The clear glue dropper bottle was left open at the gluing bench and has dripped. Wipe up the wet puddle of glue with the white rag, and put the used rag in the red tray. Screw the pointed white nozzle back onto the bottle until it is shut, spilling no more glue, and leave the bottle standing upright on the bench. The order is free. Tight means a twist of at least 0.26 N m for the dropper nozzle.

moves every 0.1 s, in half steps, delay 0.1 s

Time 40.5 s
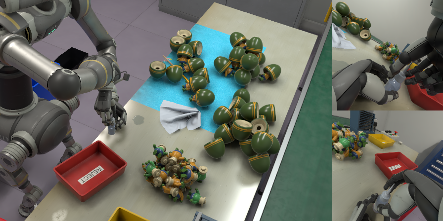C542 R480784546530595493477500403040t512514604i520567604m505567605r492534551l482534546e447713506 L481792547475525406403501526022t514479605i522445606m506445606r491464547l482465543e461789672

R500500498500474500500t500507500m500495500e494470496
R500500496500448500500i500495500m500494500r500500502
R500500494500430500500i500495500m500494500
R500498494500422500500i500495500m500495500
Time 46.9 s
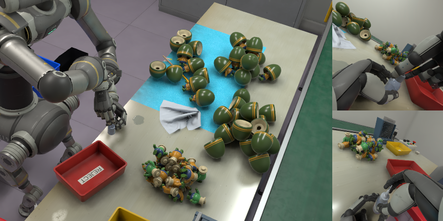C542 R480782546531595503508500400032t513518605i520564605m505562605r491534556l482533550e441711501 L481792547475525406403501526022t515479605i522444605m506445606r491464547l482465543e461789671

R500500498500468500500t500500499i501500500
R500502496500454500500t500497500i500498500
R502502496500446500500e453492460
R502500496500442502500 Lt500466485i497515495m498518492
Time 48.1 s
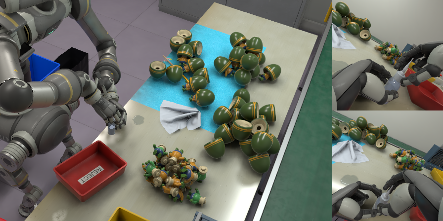C542 R480782545517595526584500446030t513518604i520560605m505561605r491534556l482533550e415709484 L481792547475525406403501526022t515478605i520444606m505445606r491464547l482465543e461789671

Lt499466486i498516495
Ri500499500m500499500
R502506498t500504500i500496500m500496500
R504512496i500495500m500495500 Lt499467486i498515495m499517492
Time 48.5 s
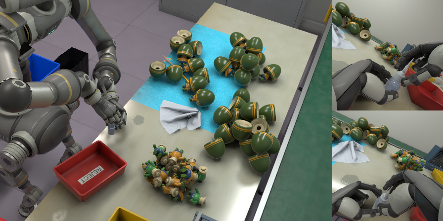C542 R480782545517595526584500446030t513518604i520560605m505560605r491534556l482533550e415710484 L481792547475525406403501526022t514479605i520444606m505445606r491464547l482465543e461789671

R504512496t500504500i500495500m500495500
Rt500504500i500495500m500495500 Lt499468487i498514496m500516493
Rt500501500i500495500m500495500
Rt500498500i500495500m500495500
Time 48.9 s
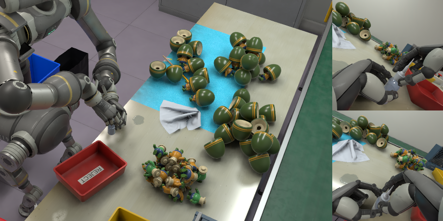C542 R481784545517595526584500446020t513522604i520554605m505555605r491534556l482533550e415711484 L481792547475525406403501526022t514479605i521444606m504445606r491464547l482465543e461789671

Ri500495500m500495500
Ri500495500m500495500 Lt499470488i498512496
R500500500500522500500i500495500m500499500 Lt499471489m498515493
R500502502500550500500i500494500 Lt499472490i498511497
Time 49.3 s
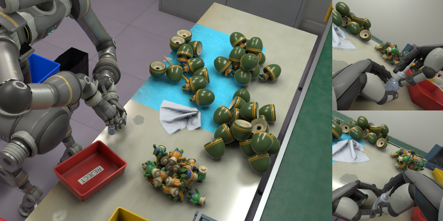C542 R481784545517595526583500444017t513519604i520548606m505549606r491534556l482533550e417711485 L481792547475525406403501526022t514479605i521445606m507445606r491464547l482465543e461789672

R500504504500568500500t500505499i500497499m500497498 Lm498515494
R498506504500576500500t502523493i497490495m499487494r500500498l500500499e577526544
R498506504500570502500t504538483i496483490m499480489l501500498
R498504506500558502500t506542476i495480488m498476485r500500497
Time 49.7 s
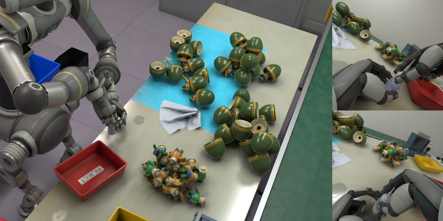C542 R481784545528595515547500412011t512524604i519544605m505550606r491534555l482533549e431716492 L481792547475525406403501526022t514479605i521445606m505445606r491464547l482465543e461789671

R498504502500542500500t507540477m499475484l501500498
R498504502500528500500i497484491m499472483r500500498l500500498
R496504502500516502500t504533478i497488493m498472482r500500498
Rt506525483i496486493m498481489r500500498l500500498 Lt502470490i499504498m499511495
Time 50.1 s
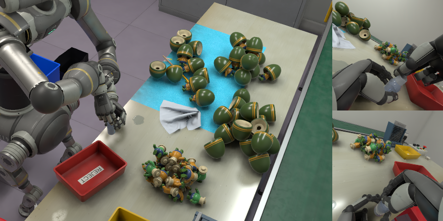C542 R482784545531595506521499402000t512540599i518536601m505542602r492534552l482533547e436719496 L480792547475525407404501526022t511482605i521448605m505446606r491464547l482465543e461789672

Rt506526482i496485492m498481489r500500498
Rt506527481r500500498l501501498
Rt506528482i495484491m498480488l500500499 Lt504463485i498507498m499514494
R496504502t505521487i497491495m499487492 Lt505459482i498509497m499516493
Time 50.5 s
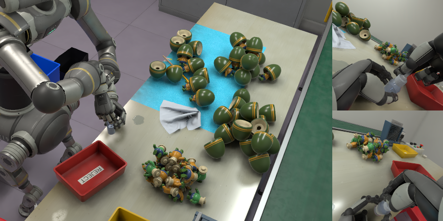C542 R482784545531595506519499402000t512539600i518535602m505541603r492533550l482534545e436719496 L480792547475525407404501526022t511482605i520448604m505446605r491464547l482465543e461789672

R496502502t502501499i501508501m500504499r500500503l500499503 Lt505459481i498510497
R496500502t501479504i503523503m501519501 Lt505460483
Rt500473505i502523503m501519501 Lt505462484
R498500502t500468505i501518501m500518502r500500502 Lt505464485i498509497m499516493
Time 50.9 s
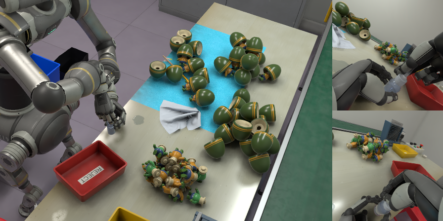C542 R481783545531595506519500402000t515538600i520549605m505551604r492533552l482533547e436719496 L480792547475525407404501526022t512481605i520448605m505446606r491464547l482465543e461789672

Rt496471502i499510500r500500502l500500501 Lt504466487i499508498m499514494
Rt497486500l500500501 Lt501470489i499510497
R500500500500498500500t499501500m500501500r500500502l500500501 Lt499471489m500514494
R500500498t500507500l500500501 Lt498472490m500513494
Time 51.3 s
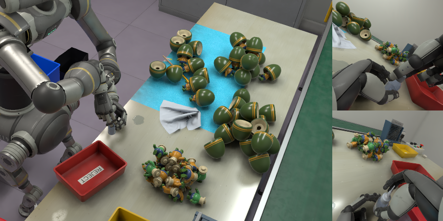C542 R481783545531595506520500402044t513507604i520563606m505564605r492533554l482533548e436719496 L481792547475525407403501526022t516479605i521445606m505445606r491464547l482465543e461789672

Rl500500502
Rt500502500i500503500m500502500 Lt498476492i498509497m499512495
Rt500496500i500506500m500506500 Lt499490498i499504499m499505498
Rt500495500i500507500m500507500 L500504500t501500500i500499500m500500501
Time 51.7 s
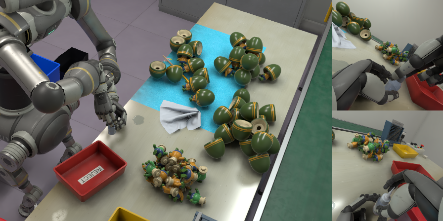C542 R481783545530595506520500402039t513513604i520564606m505565605r492533555l482533550e436719496 L481793547475526407403501526022t515479605i521445606m506445606r491464547l482465543e461789672

Rm500505500 L500502500t500501500m500499500
Li500499500
L500498500t499500500i500499500m500499500
R500500500500498500500t500499500 Lt499501500i500498500m500498500
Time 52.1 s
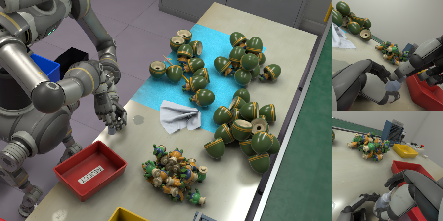C542 R481783545530595506520500402049t513509604i520570606m505571605r492533555l482533550e436719496 L481793547475526407403500526026t516482605i521443606m506443606r491464547l482465543e461789672

R500486500 L503492512t499504499i500495499m500494499r500500501l500500501
R500466500 L508484527t498506499i499493500m500492499r500501503
R502434498e496436500 L515474545t498508499i499491500m500491499r500502506l500502504
R502410494e488414497 L524468558t498508500i499490500m500491500r500500504l500501503
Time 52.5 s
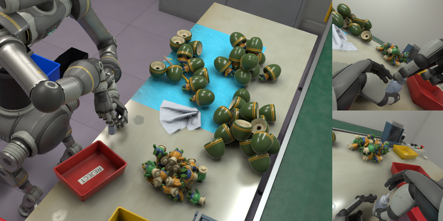C542 R481778545530595507521500402050t512508604i520570606m505571605r492533555l482533550e435713495 L482790551475526407403500526037t515486605i521437606m506436606r492465549l481465544e463786677

R491404463e450424472 L538466559504494502500t498509500i500489500m500490500r500500502l501502503
R476416422502500498500e400450444 L550470550510484503500i500493500r500500502l501501502
R463442383502502494500e355478427 L562476533518470505500l501501502
R454468364503502490500e325510428 L568480525525456508500
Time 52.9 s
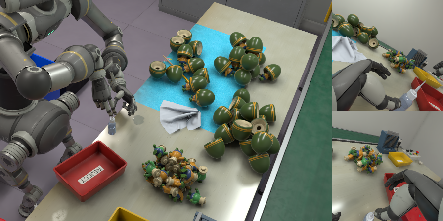C542 R478759534532594507521500402050t513508604i520570606m505571605r492533555l482533550e416701486 L492783562483530406402498518057t513495605i520426606m506426606r492466553l482468548e468779685

R451486356503500488500e308540443 L571482519529450508500r500500502l500500501
R451492354503500486500e304552467 L571488515531448508500l500500501
R451490352501502486500 L573492516531448508500
R449486354501502488500 L573498518531448508500e530504422
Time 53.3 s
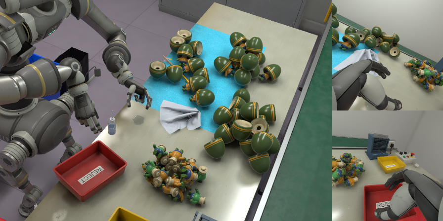C542 R469756507539592509521501402050t513508604i520570606m505571605r492533555l482533550e385708478 L506781566509547412401492485058t512496604i520426606m506425606r492466554l482468549e472780677

R449488354501502488500 L575508516531448508500l500499501e530500418
R451490352501502486500 L575516512531448508500e527498414
R449490354503502486500 L573520512531448510500e525494412
R449488356503502488500 L571522511531448510500e525488412
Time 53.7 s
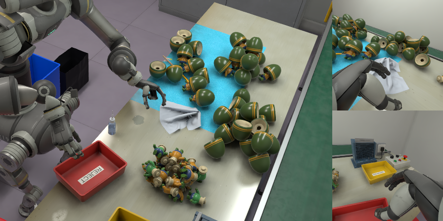C542 R457753472549587510519500402050t513508604i520570606m505571605r492533555l482533550e350719485 L524783570538568437417495444058t512496604i520426606m506425606r492466555l482467550e479780656

R456490370501502488500 L563520511527454508500e522484423
R464492393501502490500 L554518508524462506500e517482435
R474494426500502494500 L540512507518472503500e512484453
R484496453500500496500 L524508504512482503500e508488469
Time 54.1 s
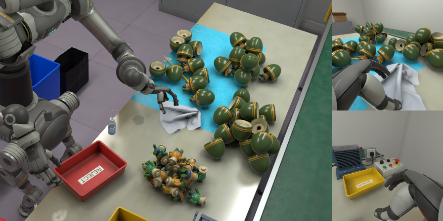C542 R449751449555583510518500402050t513508604i520570606m505571605r492533555l482533550e344721488 L537787573548579463436503423058t512496604i520426606m506425606r492466555l482467550e482778645

R492498475 L512504503
L504502500502496500500
hold
L500500500500500500500
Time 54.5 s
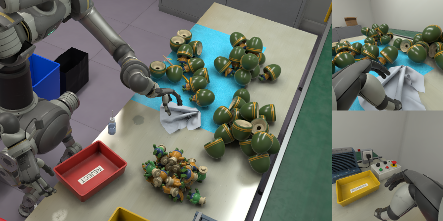C542 R447750442556582511519500402050t513508604i520570606m505571605r492533555l482533550e343722488 L540788574550582472444506418058t512496604i520426606m506425606r492466555l482467550e483776640

R500502500 Lt500499500m500501500
L508514497t500495500i500503500m500505500
L517532491
L521542488t500495500i500504500m500505500
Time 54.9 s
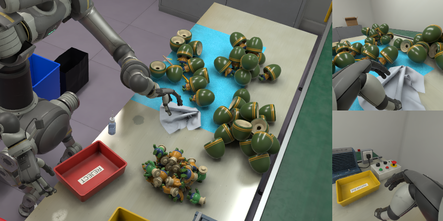C542 R447750442556582511518500402050t513508604i520570606m505571605r492533555l482533550e343722488 L541790573550582472443506418054t512494604i520427606m506428606r492466555l482467550e483776639

L521544488t500496500i500504500m500505500
L517534489t500496500i500504500m500505500
L513524493t500496500i500504500m500505500
L506512496t500496500i500505500m500506500
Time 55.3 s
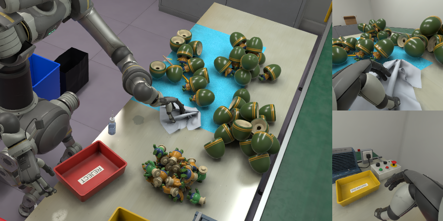C542 R447750442556582511518500402050t513508604i520570606m505571605r492533555l482533550e343722488 L545798571550582472443506418044t512489604i520432606m506434606r492466555l482467550e482777637

Lt500496500i500505500m500505500
Lt500496500i500506500m499505500
Lt500496500i500506500m499506500
Lt500496500i500506500
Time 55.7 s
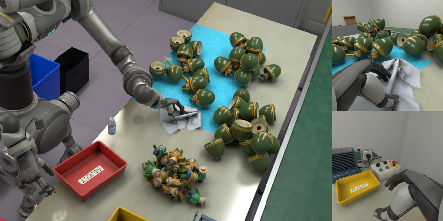C542 R447750442556582511518500402050t513508604i520570606m505571605r492533555l482533550e343722488 L546798571551581472444507418035t513484605i520438606m506437605r492466555l482467550e482777637

Lt500496500i500506500m499506500
Lt500496500i500507500m499506500
Lt500496500i500507500m499506500
Lt500496500i500507500m499507500
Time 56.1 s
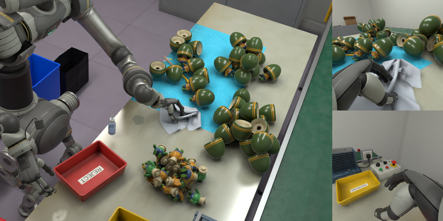C542 R447750442556582511518500402050t513508604i520570606m505571605r492533555l482533550e343722488 L546798571551581472444507418025t513480605i520446606m506439606r492466555l482467550e482777637

Lt500495500i500507499m499507499
Lt500495500i500507499m499507499
Lt500496500i500506500m499507499
Lt500495500i500505500
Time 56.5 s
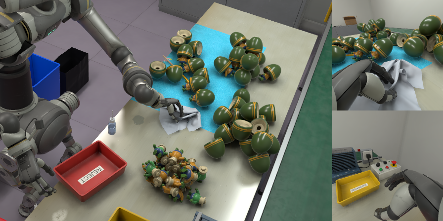C542 R447750442556582511518500402050t513508604i520570606m505571605r492533555l482533550e343722488 L546798571551581472444507418014t513475605i520454605m506443606r492466555l482467550e482777637

Lt500495500i500505500m500506500
Lt500495500i500506499m500506500
Lt500495500m500506500
Lt500495500m499507500
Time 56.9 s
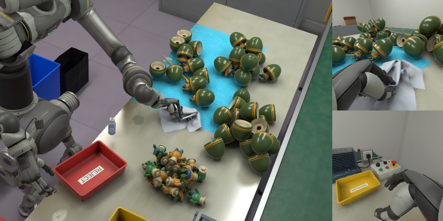C542 R447750442556582511518500402050t513508604i520570606m505571605r492533555l482533550e343722488 L546798571551581472444507418004t513470605i521460605m506447606r492466555l482467550e482777637

Lt500494499m499507499
Lt500493499m499507499
Lt500493499m499508499
L498508498t501493499
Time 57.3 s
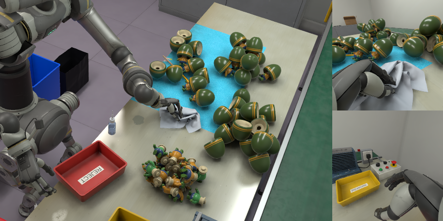C542 R447750442556582510518500402050t513508604i520570606m505571605r492533555l482533550e343722488 L546798571551581472444507418000t512467605i522459605m506451606r492466555l482467550e482777637

Lt501493499m499507499
Li498500500m500507499
L496502498t501497499m500507499
L494484498m500508499
